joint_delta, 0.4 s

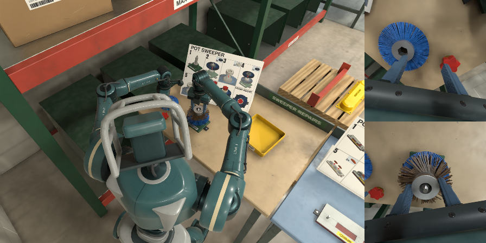R joints 95 -4 -94 51 -83 90 -126, 547 44 117, -1 1 -100, 0 -100 -1, 52. L joints 90 36 -96 71 -88 85 143, 568 245 62, -1 0 -100, -95 -32 1, 70. Torso joints 404. Base. Camera -258 -232 1064, 57 26 -78, 40 -92 -2

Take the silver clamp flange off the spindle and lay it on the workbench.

R498500499500500499500488 L479411518298495504388500 T502
